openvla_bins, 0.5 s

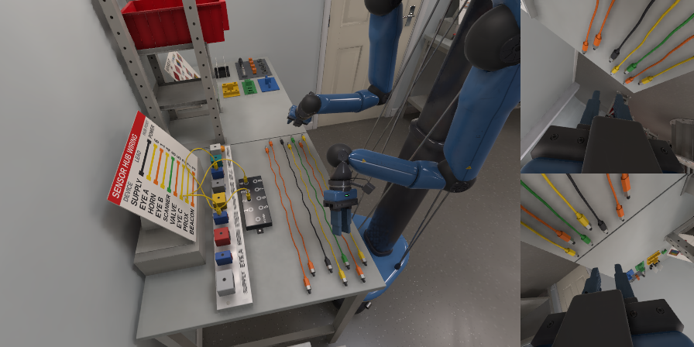R 154 -242 1168, -17 9 98, -95 -29 -14, 28. L 245 170 752, 5 100 6, 86 -7 50, 28. Base. Camera 814, -7 -70 -71

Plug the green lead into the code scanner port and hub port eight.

139 142 170 170 140 72 75 150 164 147 104 191 108 75 128 128 128
